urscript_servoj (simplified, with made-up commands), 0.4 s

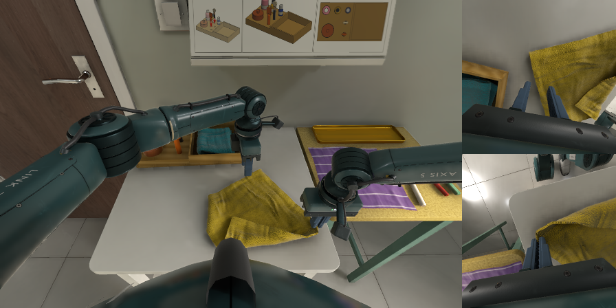R joints 94 52 -123 121 -104 63 72, 355 -215 41, 0 0 -100, 0 100 0, 4. L joints 77 -3 -89 53 82 -85 -27, 517 -46 66, -7 -2 -100, -99 -12 8, 33. Torso joints 409. Base. Head 0 46. Camera 110 0 538, 70 0 -72, 0 -100 0
right: servoj([1.6453, 0.9064, -2.1514, 2.1194, -1.8228, 1.1033, 1.2597])
right: rq_move(246)
left: servoj([1.3369, -0.0514, -1.5511, 0.9167, 1.4371, -1.4820, -0.4770])
left: rq_move(177)
set_torso([0.409])
set_base([0.000, 0.000, 0.0000])
set_head([-0.0003, 0.7979])

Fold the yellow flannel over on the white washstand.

right: servoj([1.6453, 0.9062, -2.1511, 2.1193, -1.8226, 1.1037, 1.2625])
right: rq_move(255)
left: servoj([1.2980, -0.0522, -1.5017, 0.8683, 1.4571, -1.3971, -0.6145])
set_head([0.0000, 0.7969])
